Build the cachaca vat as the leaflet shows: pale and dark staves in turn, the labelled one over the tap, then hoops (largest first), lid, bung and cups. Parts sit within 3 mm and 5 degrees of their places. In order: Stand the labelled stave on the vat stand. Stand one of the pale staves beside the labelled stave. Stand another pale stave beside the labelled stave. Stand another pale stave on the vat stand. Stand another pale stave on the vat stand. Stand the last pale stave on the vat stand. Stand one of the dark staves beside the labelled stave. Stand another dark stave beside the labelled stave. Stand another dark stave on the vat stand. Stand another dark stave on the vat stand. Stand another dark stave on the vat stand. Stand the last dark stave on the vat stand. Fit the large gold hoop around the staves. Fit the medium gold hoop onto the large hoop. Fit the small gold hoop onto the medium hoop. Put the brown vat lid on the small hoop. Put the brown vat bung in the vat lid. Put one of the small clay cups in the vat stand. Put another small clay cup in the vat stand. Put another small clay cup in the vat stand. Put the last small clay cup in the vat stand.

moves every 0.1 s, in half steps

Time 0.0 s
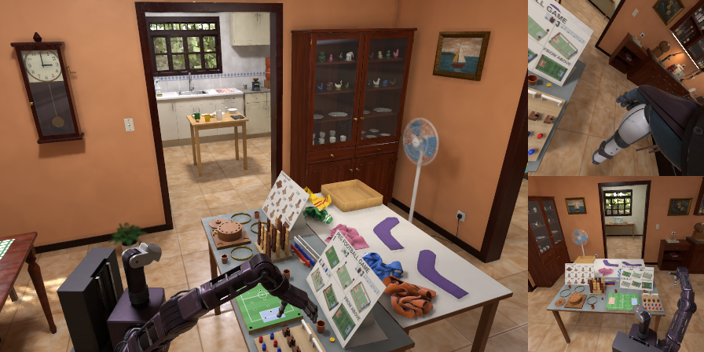C522 R523689451500600500600500498081t513490603i518589604m503590605r489590602l476588586e441675437

R499498501
R499496501
R497490503e500490500
R497480503e499478499
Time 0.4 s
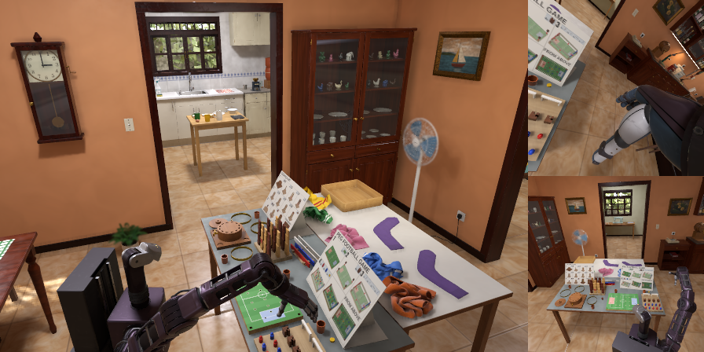C522 R523688451500600500600500498081t513490603i518589604m503590605r489590602l476588586e441674437

R497468503e499466499
R499458501e500460500
R500448503e503458503
R499442504e507456507
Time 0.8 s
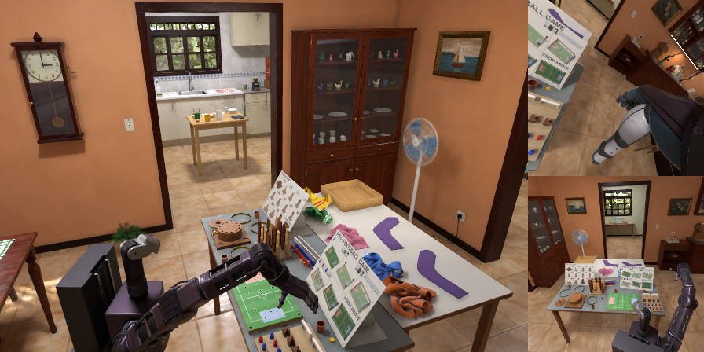C522 R523679451500600500600500498081t513490603i518589604m503590605r489590602l476588586e441667438

R497444503e504456507
R497452503e500456503
R499456501e500456500
R499454501e500456500
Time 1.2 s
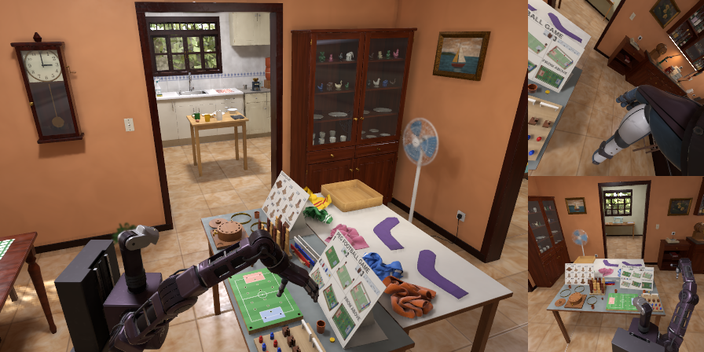C522 R523669451500600500600500498081t513490603i518589604m503590605r489590602l476588586e441658439

R499456501e500456497
R499456504e500456497
R497454503e500454500
R499456501e500456500
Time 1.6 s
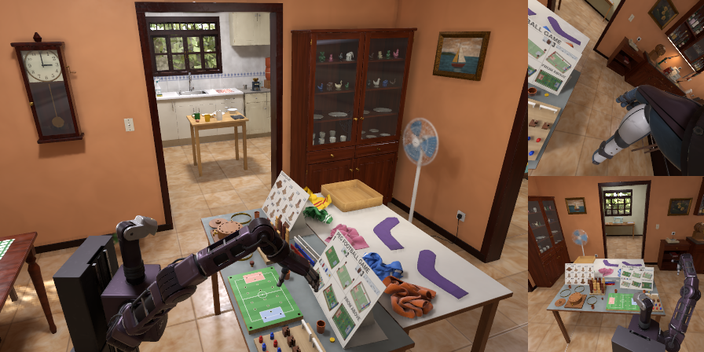C522 R523660451500600500600500498081t513490603i518589604m503590605r489590602l476588586e442649439

R499458501e499456499
R497456503e500456497
R497452503e500456500
R497456503e499456499
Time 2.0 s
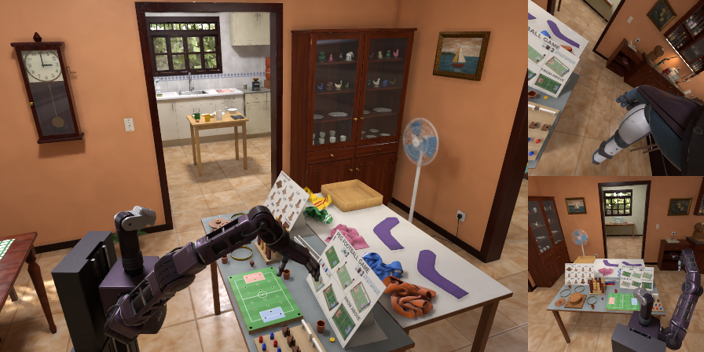C522 R522651451500600500600500498081t513490603i518589604m503590605r489590602l476588586e441640438

R500458503e500456500
R499454501e500456500
R497452503e500456500
R497456503e499456499
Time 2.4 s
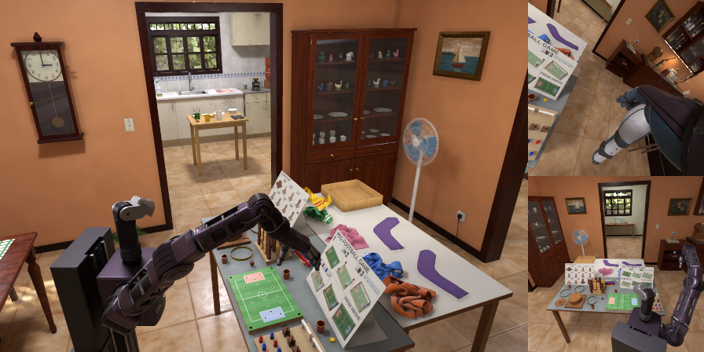C522 R523642451500600500600500498081t513490603i518589604m503590605r489590602l476588586e441631439

R497458503e500456497
R499456504e500456500
R499454504e500456500
R499458501e497454494
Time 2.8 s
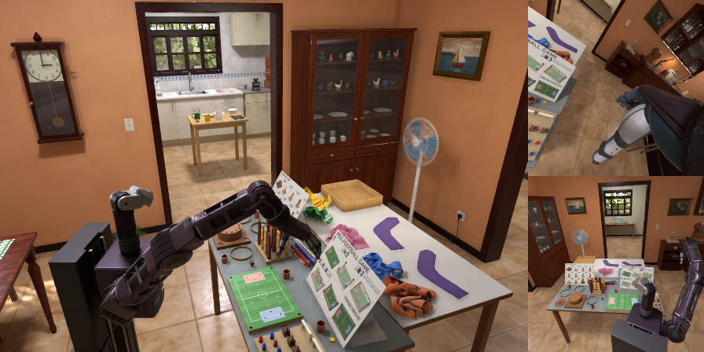C522 R523633451500600500600500498081t513490603i518589604m503590605r489590602l476588586e441622439

R499468501e494454489
R497480503e494468492
R497490503
hold
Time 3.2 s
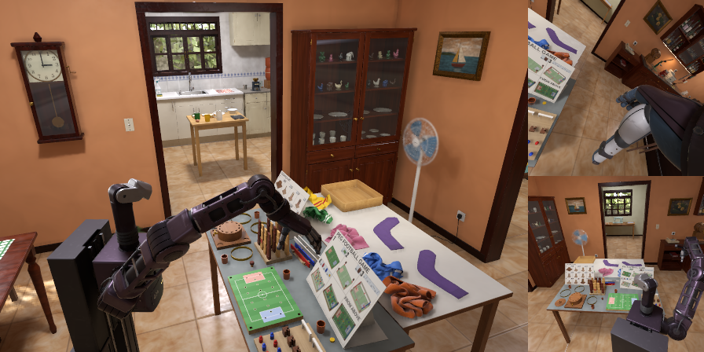C522 R523630451500600500600500498081t513490603i518589604m503590605r489590602l476588586e441615437

hold
hold
hold
R497496503
R497490503e500492500
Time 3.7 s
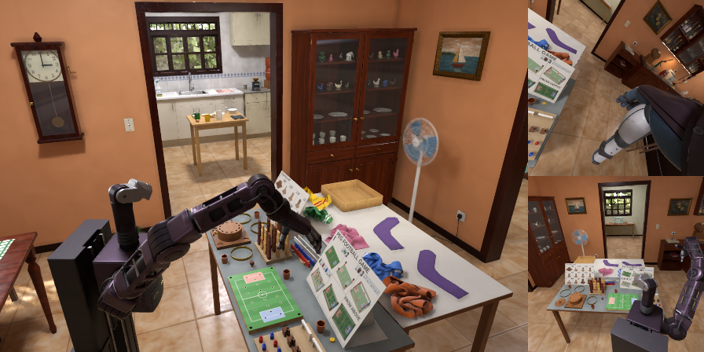C522 R523630451500600500600500498081t513490603i518589604m503590605r489590602l476588586e441616437

R497480503e499480499
R497470503e499468499
R497460503e500462500
R497450503e503460503
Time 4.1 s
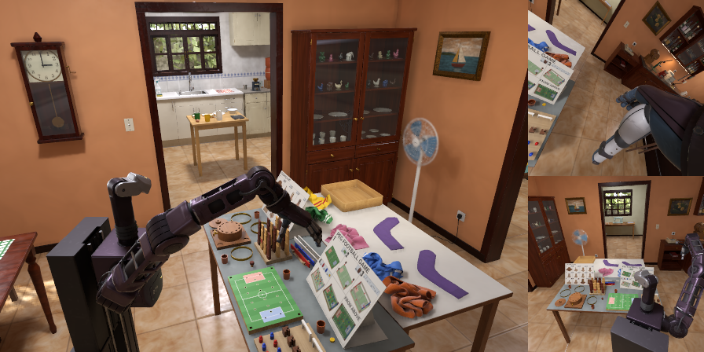C522 R523623451500600500600500498081t513490603i518589604m503590605r489590602l476588586e441610437

R497444503e506460508
R499448504e504460507
R499454504e501458501
R499458501e500456497
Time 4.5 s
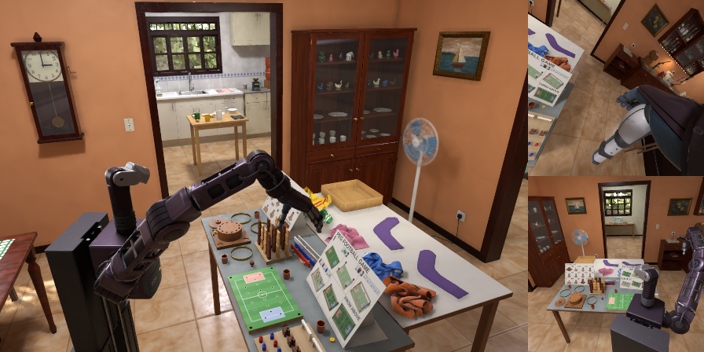C522 R523613451500600500600500498081t513490603i518589604m503590605r489590602l476588586e442602439

R499456501e499454499
R497454503e500456500
R497452506e501458501
R497454503e500456500
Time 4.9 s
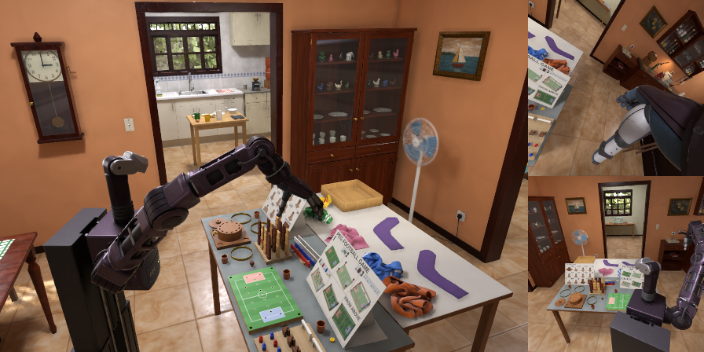C522 R523604451500600500600500498081t513490603i518589604m503590605r489590602l476588586e442593439

R497454503e500456500
R497456503e499456499
R497458503e500456497
R499456501e499456499
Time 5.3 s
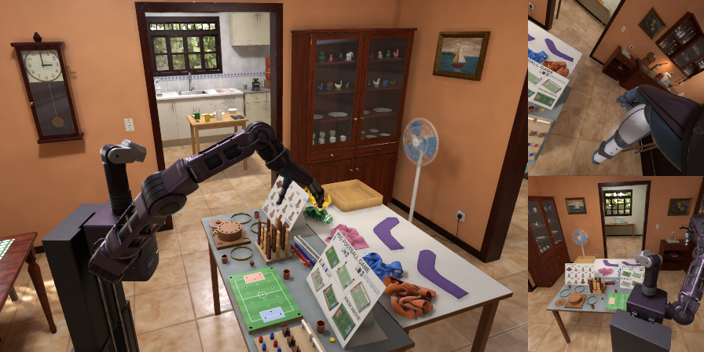C522 R523595451500600500600500498081t513490603i518589604m503590605r489590602l476588586e441584438

R497454503e500456500
R499454504e501458501
R499454504e500456500
R497456503e500454497
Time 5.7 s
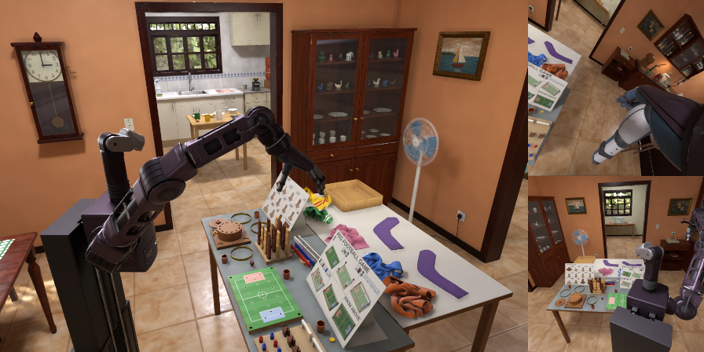C522 R523586451500600500600500498081t513490603i518589604m503590605r489590602l476588586e442575439

R497456503e497454497
R497452503e500456500
R497452503e500456500
R497454503e500456500
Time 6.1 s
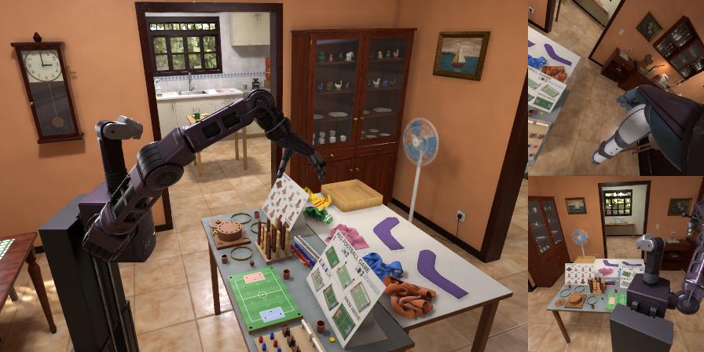C522 R523577451500600500600500498081t513490603i518589604m503590605r489590602l476588586e442566439

R497458503e497456497
R497464503e494454492
R497476503e494462489
R497486503e496478493
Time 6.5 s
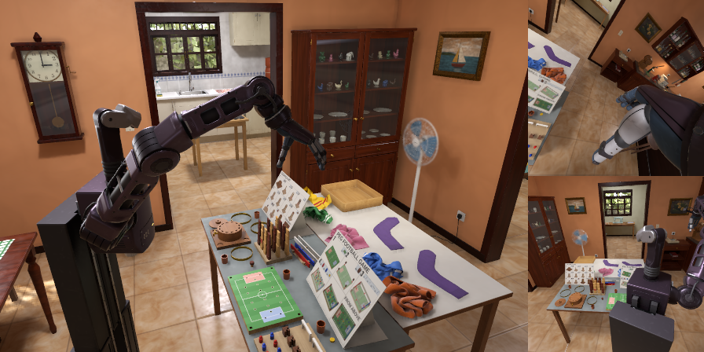C522 R523571451500600500600500498081t513490603i518589604m503590605r489590602l476588586e441557437

hold
hold
hold
B500502501
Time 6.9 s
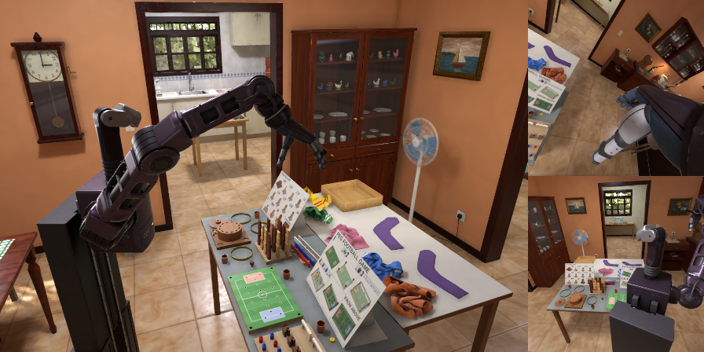C522 R523571451500600500600500498081t513490603i518589604m503590605r489590602l476588586e441556437

B500507502
B500513504
B499520506
B499527508
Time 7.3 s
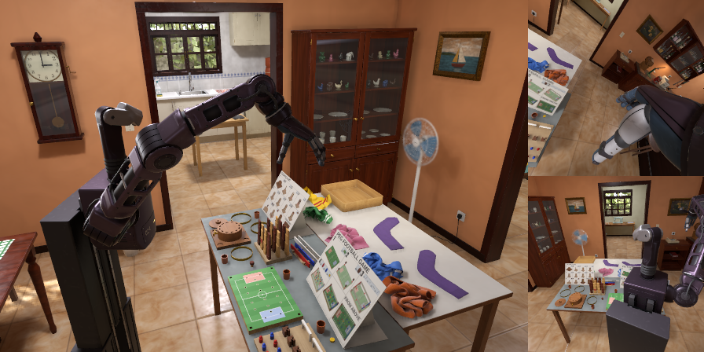C522 R523571458500600500600500499081t513490603i518589604m503590605r489590602l476588586e441556443

B499534510
B499540512
B499546514
B499551515
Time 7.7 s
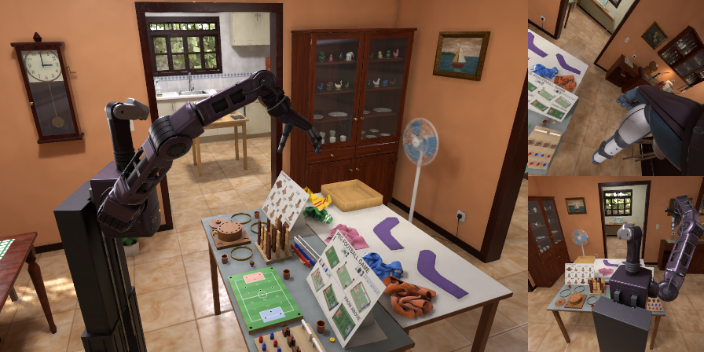C522 R524571482500600500600500503081t513490603i518589604m503590605r489590602l476588586e443556462

B498556517
B498559518
B498563519
B497567520
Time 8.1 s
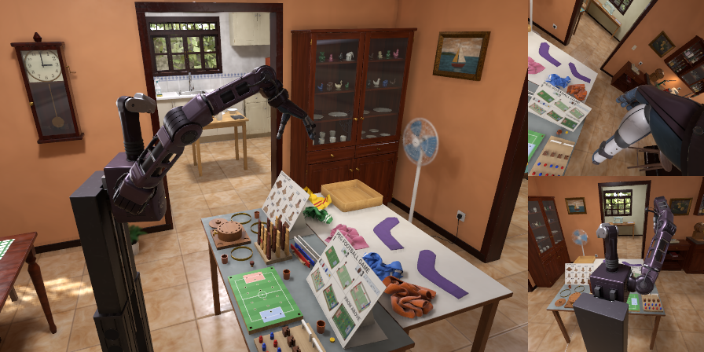C522 R524571516500600500600500508081t513490603i518589604m503590605r489590602l476588586e444556490

B497570522
B497572522
B498574522
B497575523
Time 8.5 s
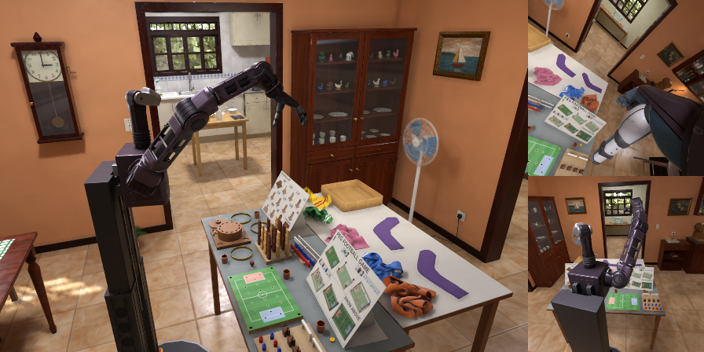C522 R521571557500600500599500515081t513490603i518589604m503590605r489590602l476588586e443556525

B497574523
B497575523
B498573522
B497571521
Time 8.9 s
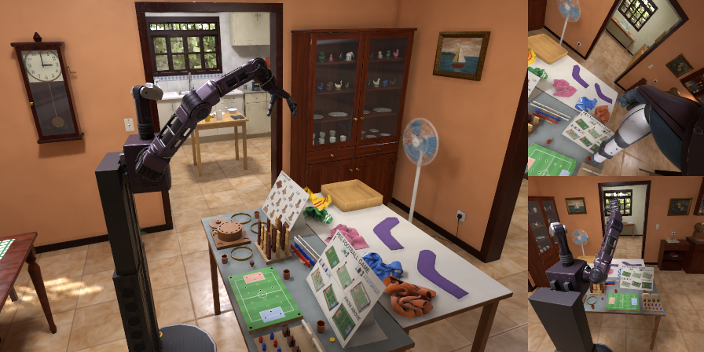C522 R516571598500600500598500522081t513490603i518589604m503590605r489590602l476588586e440556561

B497569521
B498567520
R494498503 B498562519
B498557518
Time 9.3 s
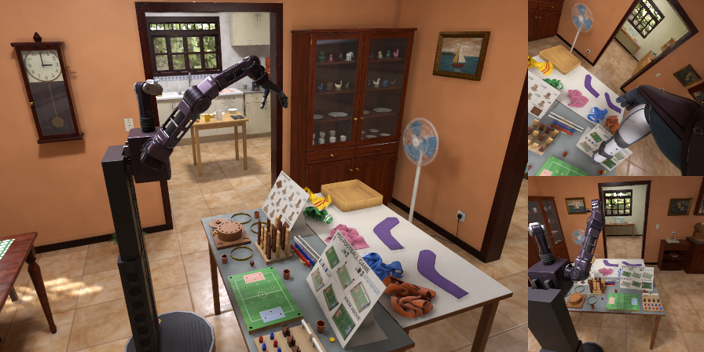C522 R509571634500600500596500527081t513490603i518589604m503590605r489590602l476588586e435556593

B498553516
B499548514
B499543513
B499537511
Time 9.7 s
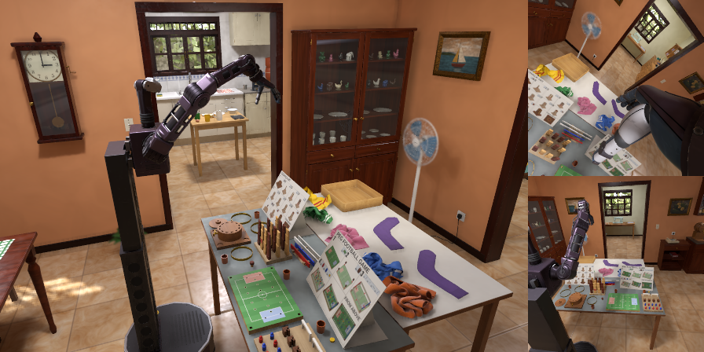C522 R503571659500600500595500531081t513490603i518589604m503590605r489590602l476588586e431556617

B499531509
B499525508
B500518506
B500511503
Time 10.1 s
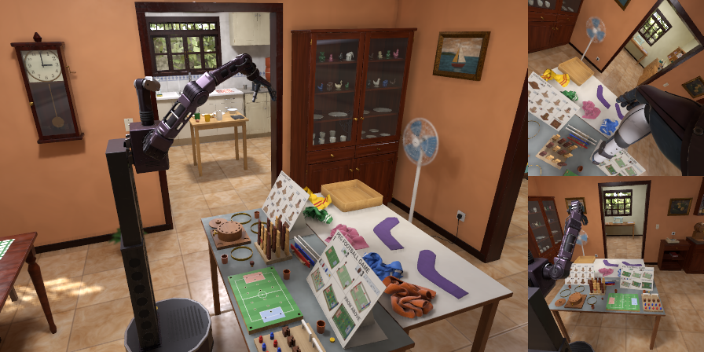C522 R499570672500600500594500533081t513490603i518589604m503590605r489590602l476588586e428556629

hold
hold
hold
hold
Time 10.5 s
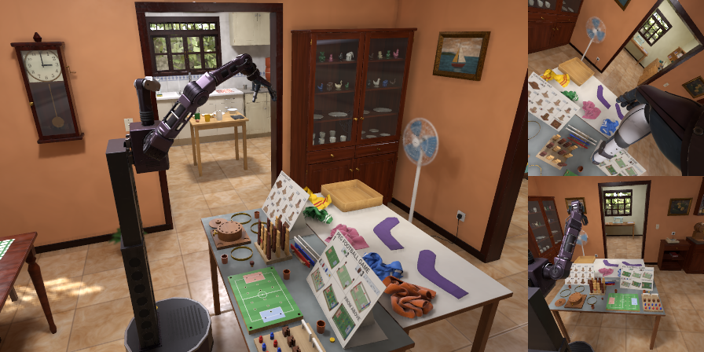C522 R500571671500600500594500533081t513490603i518589604m503590605r489590602l476588586e427556630

hold
hold
hold
hold
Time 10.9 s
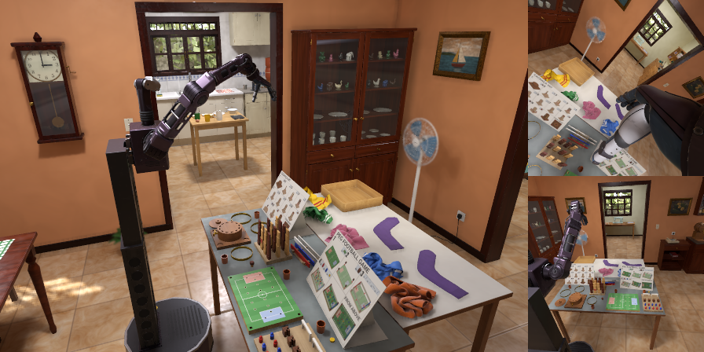C522 R499571672500600500594500533081t513490603i518589604m503590605r489590602l476588586e427556630

hold
hold
hold
hold
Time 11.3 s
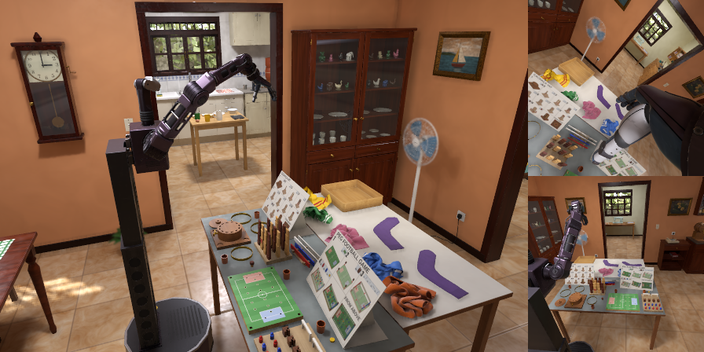C522 R499571671500600500594500533081t513490603i518589604m503590605r489590602l476588586e427556630

Ri501500500r500491501l500498501
Rm501500500r500464495l502480506
Ri502500500m502500500r502447473l505455497
Rr502458456l506449473
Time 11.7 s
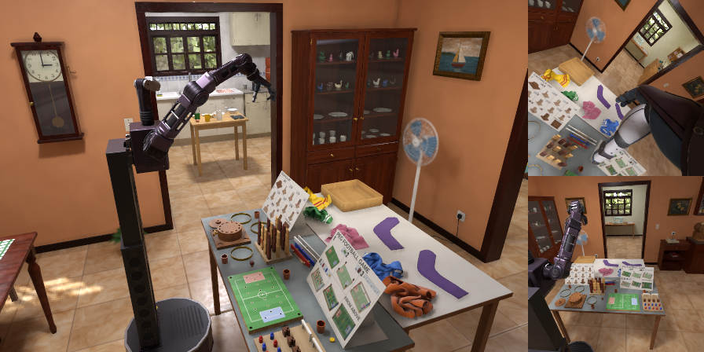C522 R499571671500600500594500533081t513490603i519589604m505590605r490542586l479553589e427556630

Rl503469461
Rl501490471
Rl500500487
Rt500501500i500499500m500499500r500500496l501500495
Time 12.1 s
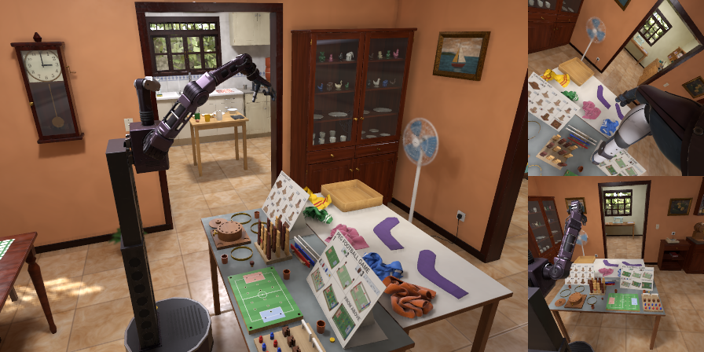C522 R499571671500600500594500533081t513489603i520589604m505590605r491534559l482532552e427556630

R496514502t500512501i500485501m500488500
R496536499t500512501e502504463
R496566496501498501500t500514501i500488500m500488500e510512438
R496596493504498501500t500513500i500489500m500488500e519528419
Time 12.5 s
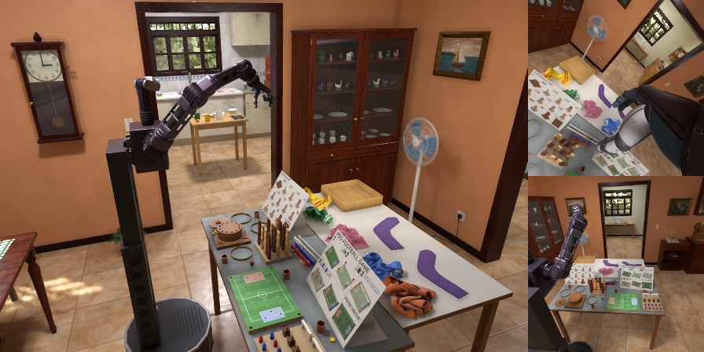C522 R499580671499600501594501534058t513504605i520573605m505576605r491534556l482533550e428557623

R493618493506498503500t500513500i500488500m500488500e528544413
R491630492506496503500t500511500i500493500m500488500e536562416
R493632493507496501500t500504500i500495500m500495500e538572426
R493634496507496501500t500503500m500496500e531570438
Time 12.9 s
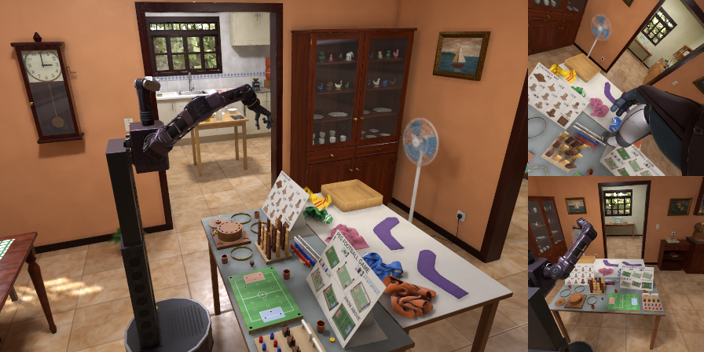C522 R498607669498600505593500536036t513515605i520563605m505564605r491534556l482532550e435568607

R491634495506496503500r500500499e527568451
R490636493506496503500t500508499i500495499m500495499r500500498l500501499e526572456
R491634492507496504500t500504499i500498499m500498499r500500499e523570461
R493632490507496504500t500499500i500501500m501500500l500500501e522572468
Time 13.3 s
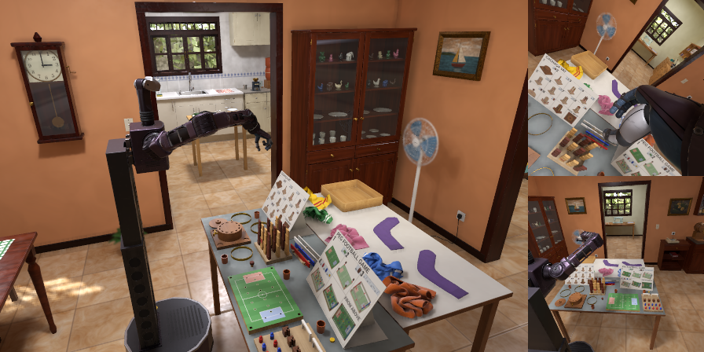C522 R497634667496599509592500538027t513520604i520559605m505560605r491534555l482533549e440582598

R493636490507496504500m500501501r500500501l500500501e521578473
R494636492507496501500e518576478
R494634492507496501500t500499500e515568487
R493632493507496501500e515576493
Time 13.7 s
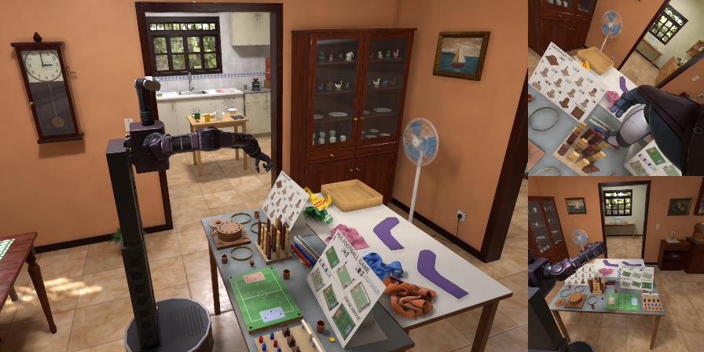C522 R496662665494599514591500541032t513517604i520562605m505561606r491534556l482533550e444597594

R491634492507496504500e513584493
R493636490507496504500
R494634489507498501500
R494636492506498500500
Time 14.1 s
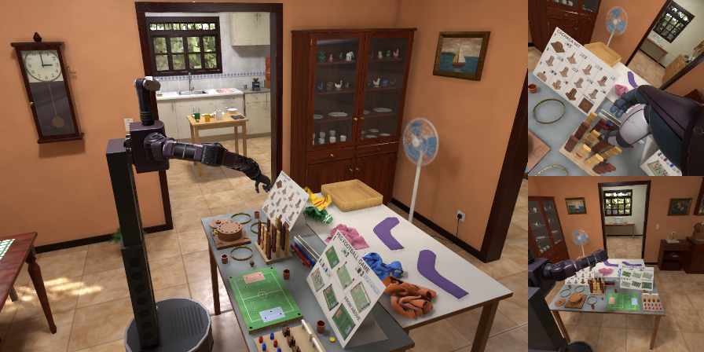C522 R495690663491598519590500543032t513517604i520562605m505561606r491534556l482533550e446614594

R494634492507496501500
R494636492506496503500
R494628492504498501500
R494614494503498500500
